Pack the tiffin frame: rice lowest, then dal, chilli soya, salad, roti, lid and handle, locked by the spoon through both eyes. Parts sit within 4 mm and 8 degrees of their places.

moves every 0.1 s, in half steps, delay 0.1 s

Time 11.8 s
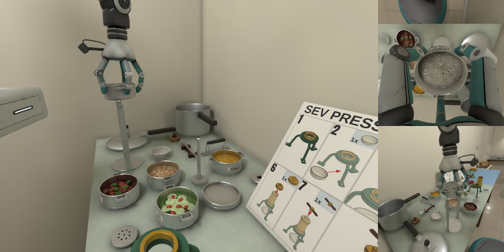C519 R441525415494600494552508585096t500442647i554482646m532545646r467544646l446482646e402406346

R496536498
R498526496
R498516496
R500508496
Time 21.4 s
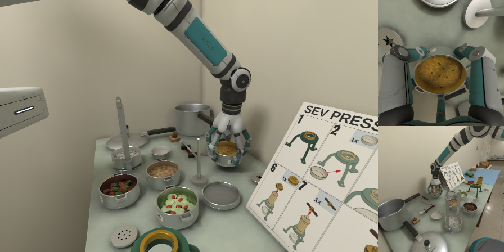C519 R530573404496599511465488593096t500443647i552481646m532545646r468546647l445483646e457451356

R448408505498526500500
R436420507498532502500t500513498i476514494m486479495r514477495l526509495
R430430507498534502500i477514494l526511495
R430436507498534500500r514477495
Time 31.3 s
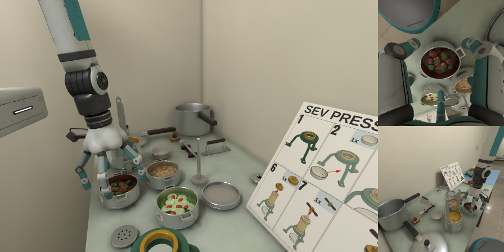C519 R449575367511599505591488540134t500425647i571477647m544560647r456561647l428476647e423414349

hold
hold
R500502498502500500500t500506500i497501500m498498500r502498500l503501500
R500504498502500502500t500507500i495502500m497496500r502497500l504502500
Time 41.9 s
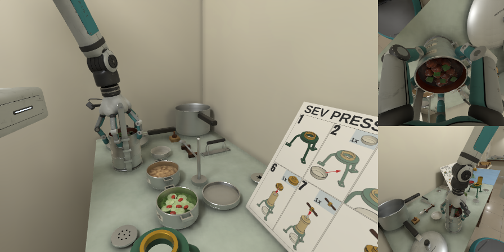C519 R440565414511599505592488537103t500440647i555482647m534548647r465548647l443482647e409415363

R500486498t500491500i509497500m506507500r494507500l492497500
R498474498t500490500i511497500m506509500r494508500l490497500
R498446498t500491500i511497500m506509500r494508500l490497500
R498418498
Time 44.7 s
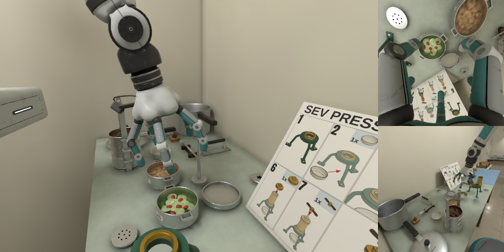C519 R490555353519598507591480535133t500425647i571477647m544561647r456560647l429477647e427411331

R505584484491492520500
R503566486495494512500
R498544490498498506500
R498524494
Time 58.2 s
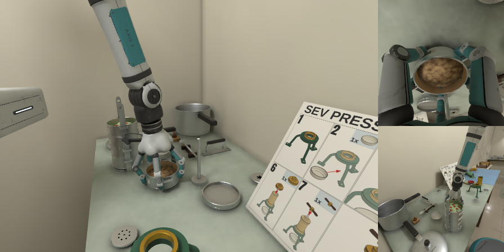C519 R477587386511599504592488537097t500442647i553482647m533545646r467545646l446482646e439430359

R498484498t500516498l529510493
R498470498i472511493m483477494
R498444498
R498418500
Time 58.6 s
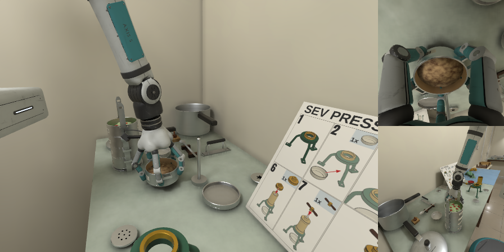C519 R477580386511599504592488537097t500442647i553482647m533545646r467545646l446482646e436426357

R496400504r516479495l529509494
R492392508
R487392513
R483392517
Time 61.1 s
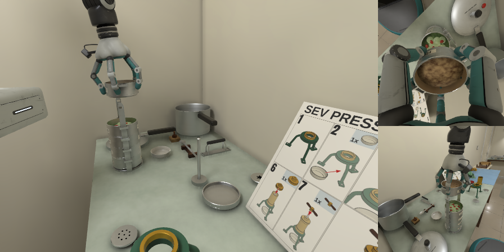C519 R444522416511599505592488538097t500442647i553482647m533544646r467545646l446482646e397403338

R480522491496502500500
R482534493496500498500
R488538495
R494538496498500500500
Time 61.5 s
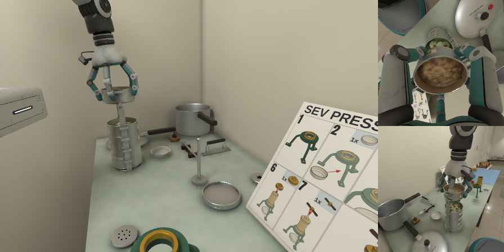C519 R440529415513599501592488538097t500442647i553482647m533544646r467545646l446482646e397404342

R498528496
R500516498
R500506496
R500502494
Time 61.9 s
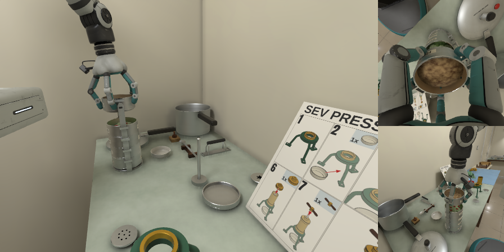C519 R440534415512599501592488537097t500442647i553482647m533544646r467545646l446482646e399405345

R500504494502500500500
R500510496504500500500
R500522498506500502500
R498530500506500502500
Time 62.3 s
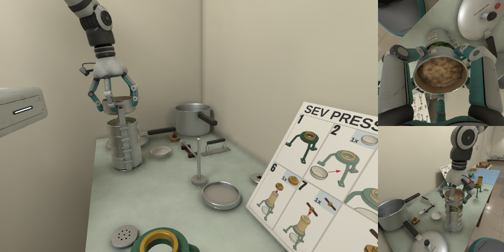C519 R440537414511599503592488537097t500442647i553482647m533544646r467545646l446482646e400405346

R498534498
R500532498m485476494l529507493
R500524498
R498514498
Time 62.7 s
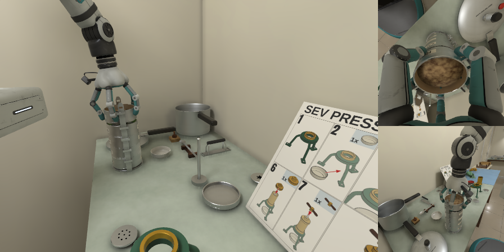C519 R440544415511599505592488537097t500442647i553482647m533544646r467545646l446482646e402407350

R498506496
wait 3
Rt500508499i485505498m492488498r508489498l515504498
Rt500501500i500500501m500500501r500500501l500500501
R500496498t500499500i501500500m500501500r500501500l499500500
hold
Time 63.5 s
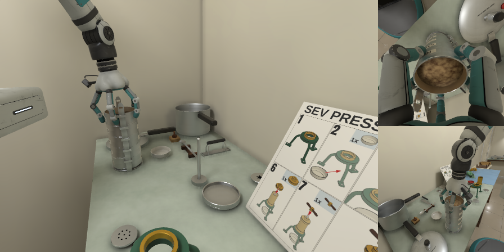C519 R440545414511599505592488537100t500440647i555481647m534546647r466546647l444481647e402407350

R498496498t500499500m500500499r500500499
Ri501500500l500499500
Rt500495500i505499500m503504500r497504500l496498500
R500494498t500493500i510498500m506509500r494509500l491497500
R500486498t500491500i511497500m507511500r493510500l489497500
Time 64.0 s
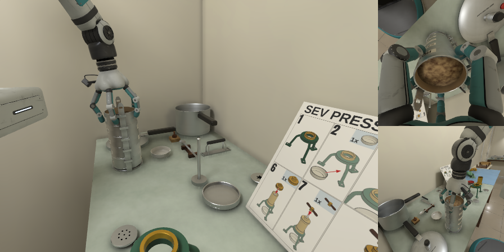C519 R440545415511599505592488537107t500436647i558480647m536548646r464549646l442480647e402407350

R500474498t500490500i511497500m507510500r493509500l490498500
R498446498m505507500r495507500l492498500
R500418498r497504500
R506400494502500500500m501502500l498500500
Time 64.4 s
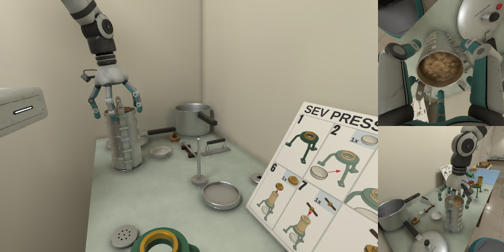C519 R440536415511599505592488537132t500426647i570477647m544560646r456560647l430477647e399404343

R516400491504500500500
R543422482510502494500
R569448473517506489500
R588478464523506483500
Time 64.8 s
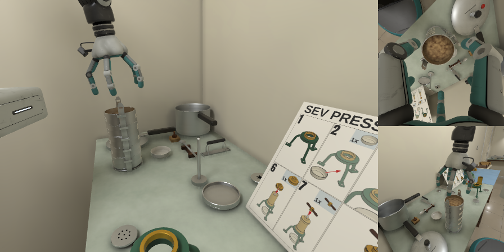C519 R447518412514598511592483535134t500425647i571477647m544561646r456560647l429477647e394401331

R596500459525504479500
R598510453527502471500
R598514451530500465500
R595514447524500463500
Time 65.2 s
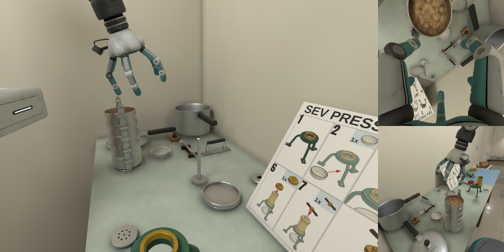C519 R468518404531591529588461527134t500425647i571477647m544561646r456561647l429477647e393400325

R593514442516500463500
R593514440506498468500
R593514436495498474500
R593512430489498481500
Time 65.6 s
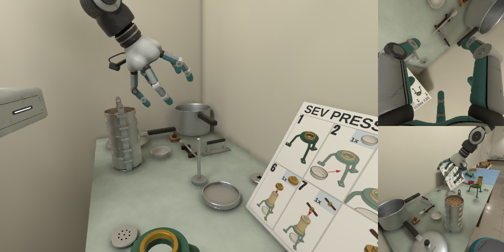C519 R489521392551578536576439524134t500425647i571477647m544561646r456561647l429477647e399401327

R590514426485498485500
R586518424480496491500
R582524424476496495500
R567536431476496505500
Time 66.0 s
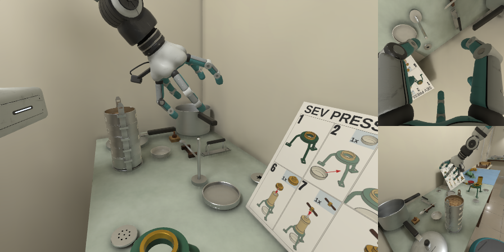C519 R507525378557577528570437534134t500425647i571477647m544561646r456561647l429477647e409403329

R551548442477494511500
R538564456477488519500
R530584467477484529500
R519600479474480537500
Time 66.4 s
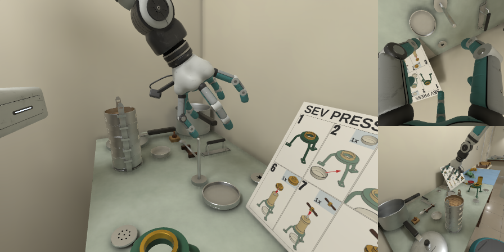C519 R517537367546587517573452549134t500425647i571477647m544561646r456561647l429477647e425410332

R511608488474478541500
R506606494478478541500
R504604494482480539500
R502594494488484531500
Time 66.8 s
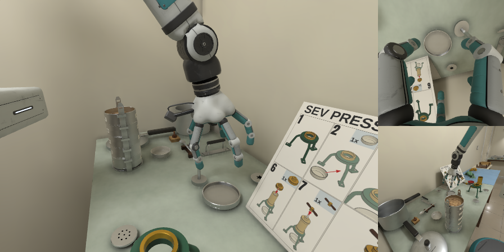C519 R519561365516599506573484566134t500425647i571477647m544561646r456561647l429477647e446427339

R502580496493488520500
R500558496496492510500
R498536498
R498518498
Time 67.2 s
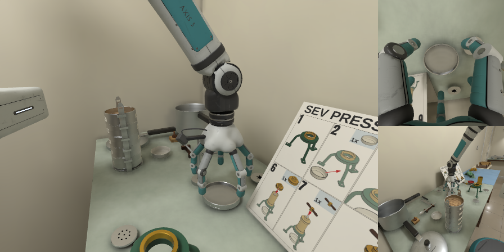C519 R520577364501600501569498572134t500425647i571477647m544561646r456561647l429477647e455438341

R498506498
hold
hold
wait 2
R498508498t500504500i498501500m498497500r502497500l502500500
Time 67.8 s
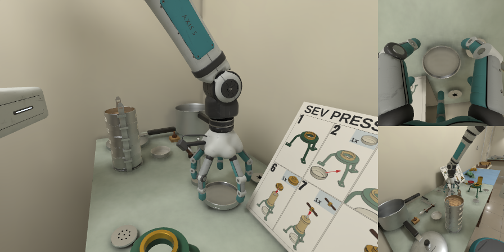C519 R520579364502600501569498572134t500425647i571477647m544561646r456561647l429477647e456439342

R498520500t500508500i495502500m496494500r504495500l505502500
R500534500t500511500i492503500m494492500r506492500l508503500
R502540502t500509500i490503500m493491500r506491500l510503500
R500534500t500506500i489503500m493491500r507491500l511503500
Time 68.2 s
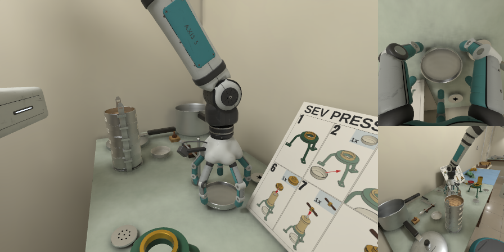C519 R520586364502600501569498572114t500436647i563480647m538553646r461553647l436480647e458443343

R498520500t500504500i489503500m493491500r507491500l511503500
R498508498t500504500i491503500m497496500r503496500l510503500
Rt500506500i496502500m497496500r503496500l504501500
Rt500507500i501500500m501500500r500501500l499500500
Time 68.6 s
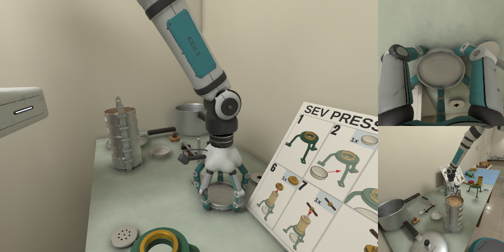C519 R520589364502600502569498572100t500441647i555482647m534547646r466547647l445482647e459445343

Rt500502500i490503499m494491499r507491499l510503499
Rt500509499i478507496m486481496r514481496l522507496
Rt500517497i469510492m481473492r519473492l531510492
Rm482476493r517476493
Rl529511493
R498496498t500516498i471510493m483477494r517477494l528510494
R498486498i472509494r516478494
R498470498m484478494l527510494
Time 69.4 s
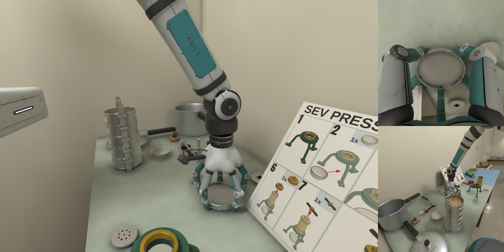C519 R520588364502600501569498572096t500442647i554482646m532544646r467544646l446482646e459445343

R498442498
R498418498
R498402500
R498394500
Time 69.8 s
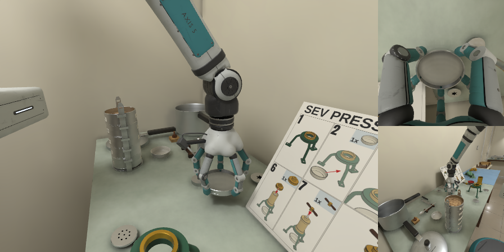C519 R520573364502600502569497572096t500442647i554482646m532544646r467544646l446482646e453435341

R494392506500502500500
R485394513
R471404527500506502500
R458412540500508502500
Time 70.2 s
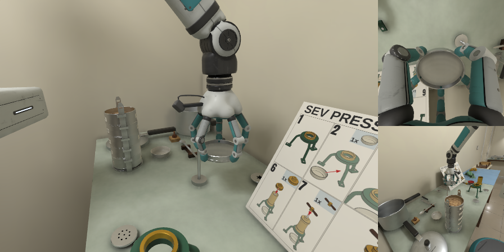C519 R517550368502600502571497571096t500442647i554482646m532544646r467544646l446482646e442422339

R443424551500510500500
R437434555502512500500
R431440557502512500500
R429440555500512502500t500515498i472508494r516479495
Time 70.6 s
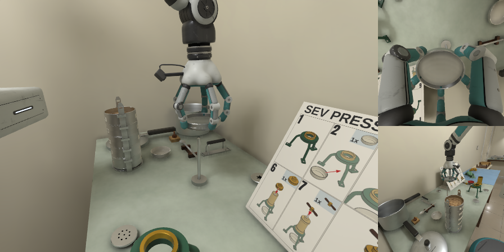C519 R504536380503600502576497565096t500442647i554482646m532544646r467544646l446482646e428414340

R427440555500512502500
R427444555502512500500
R421452554502514500500
R417458552500514502500
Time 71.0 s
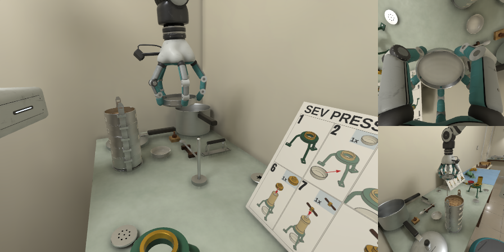C519 R488524393503600502582497557096t500442647i554482646m533544646r468545646l446482646e416408340

R411470552500514502500
R409480552502514500500
R405490549502512500500
R406496547500512502500
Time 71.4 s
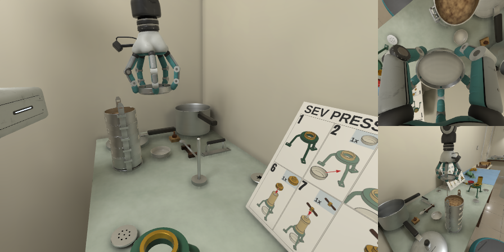C519 R469520404503600502588496548096t500442647i554482646m533544646r468545646l446482646e406405340

R406500545500512502500
R408502540502512500500
R418502532502512500500
R435504525502510502500
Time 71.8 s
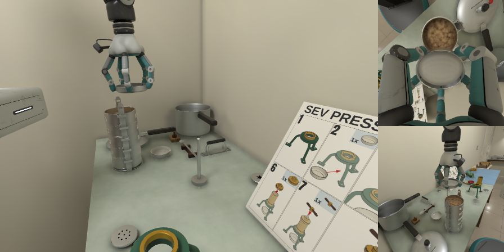C519 R450521414503600501592496540096t500442647i554482646m533544646r468545646l446482646e400404340

R459512516
R482522505
R494518500500500500500
R498508498
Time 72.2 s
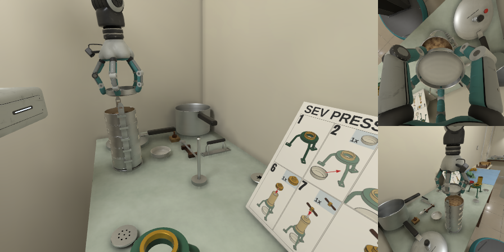C519 R444524416503600501593497537096t500442647i554482646m533544646r468545646l446482646e400404342

hold
hold
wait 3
R492504496i472508494r515478494l527509494
R486512491500500502500
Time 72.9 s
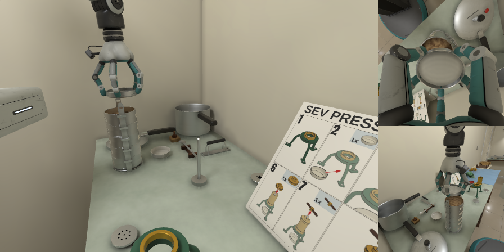C519 R444525416503600502593497537096t500442647i554482646m533544646r468545646l446482646e400404342

R483524489
R482534491
R488540493
R496538496500500500500
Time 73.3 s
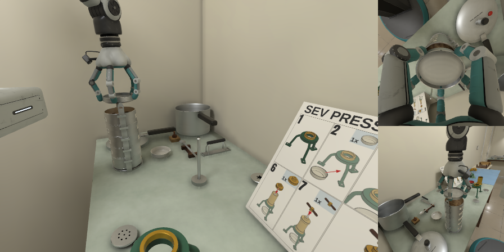C519 R440531415502600501593498537096t500442647i554482646m533544646r467544646l446482646e401405345

R500530496
R500520498
R500512498
R500508498
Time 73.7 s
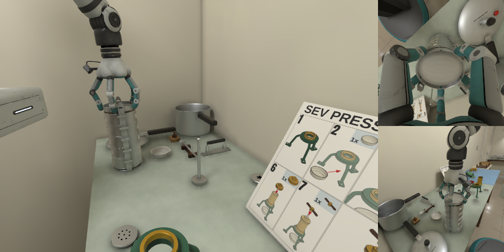C519 R440537415502600501593498537096t500442647i554482646m533544646r467544646l446482646e402406348

R500504498
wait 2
Rt500508499i485504498m492489498r508489498l514505498
Rt500501500i500500501m500500501r500500501l500500501
Rt500499500i501500500m500501500r500501500l499500500
hold
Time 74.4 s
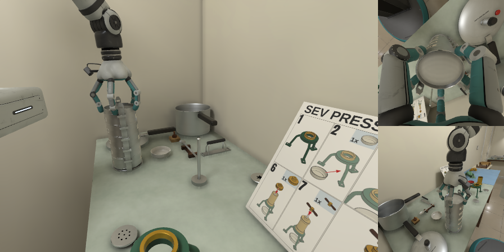C519 R440538415502600501593498537100t500440647i556481647m534546646r466546646l444481647e403406348

Rt500499500m500500499r500500499
Rt500499500i501500500l499500500
Rt500495500i504498500m503504500r497504500l495498500
Rt500492500i509497500m507509501r493509501l491497500
Rt500492500i512496500m507510501r493510501l488497500
Rt500496500i511497499m504506500r496506500l494499500
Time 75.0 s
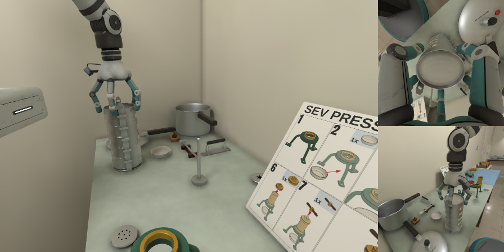C519 R440538415502600501593498537118t500432647i564479647m539554647r461554647l436479647e403406348

Ri503499500
Ri499501500
hold
Ri498501500
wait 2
R498486498t500503500i497501500m498497500r502497500l503501500
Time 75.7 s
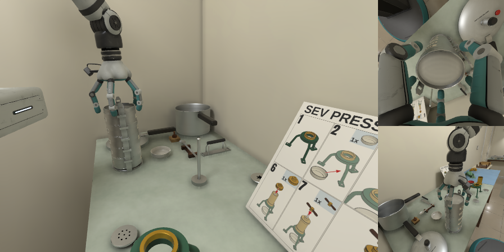C519 R440538415502600501593498537122t500431647i566479647m541556647r459556647l434478647e403406348

R498470498t500507500i494502500m496494500r504494500l507502500
R500446498t500510500i491503500m494492500r506492500l509503500
R506430498t500509500i490503500m493491500r507491500l510503500
R522428501506506496500t500506500i489503500m493491500r507491500l511504500
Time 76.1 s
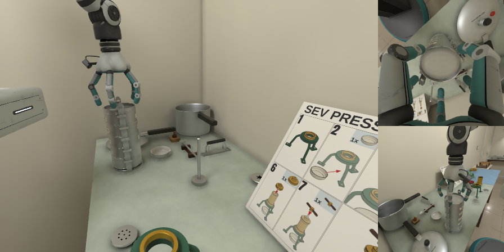C519 R441528415502600501593498538103t500441647i557481647m535548646r465548646l443481647e400404342

R540440506514514493500t500505500i489504500m493491500r507491500l511504500
R558466511527520485500t500505500i490503500m497496500r503496500l505502500
R571494513535522480500t500507500i495502500m497496500r503496500l505501500
R572512511541522478500t500505500i497501500m498497500r502497500l504501500
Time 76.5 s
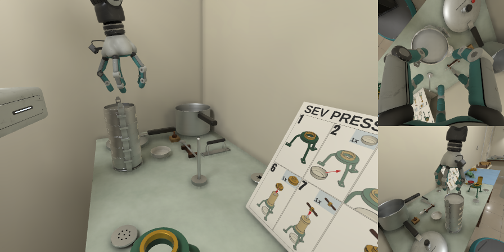C519 R453520418513597518596483523086t500447647i546485647m529541647r471541647l452484647e398402336

R570518511543522476500t500505500
R568518511543524474500i496501499m498497499r502497499l503501499
R570520511543524476500t500506499i490503498m494492498r505492498l509503498
R579522514539526482500t500501500i499500500m500499500r500499500l501500500
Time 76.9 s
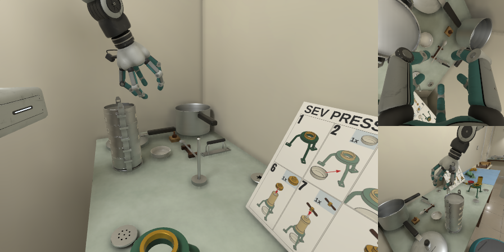C519 R469524421534584543593463498074t500453646i542486646m526536646r474536646l457486646e400403336

R591526516531528489500i503499501m502502501r499502501
R599528519520528499500m503504501l496499501
R601528519512528509500
R597530519499528520500r499501500
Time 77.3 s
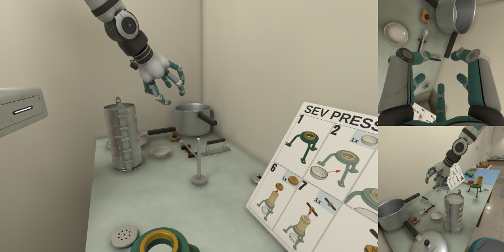C519 R490529426545576546589464473077t500453647i544485647m528538646r473538647l456486646e412408346

R591534518486526531500
R581536518478524537500
R571536515472520539500
R559534513470518537500
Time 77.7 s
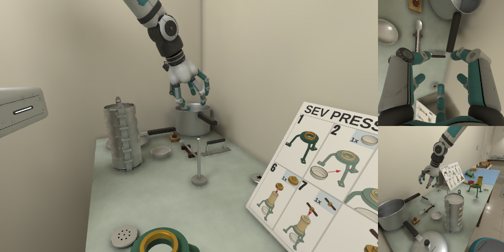C519 R508538430529592527590483461078t500453647i544485647m528538646r472538647l455486646e428420357

R552532511472516533500
R546532510477514529500
R542534510481512525500
R540536510483510521500
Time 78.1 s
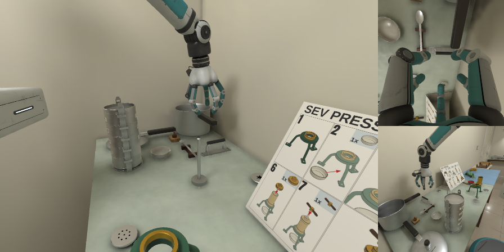C519 R518546432509599507588496453078t500453647i544485647m528538646r472538647l455486646e442440367

R538538510487508515500
R538538508492508510500
R530532505496506504500
R520522503
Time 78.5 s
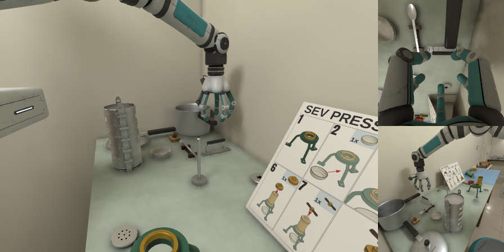C519 R526555434500600500586500448078t500453647i544485647m528538646r472538647l455486646e451460372

R510510500
hold
hold
hold
hold
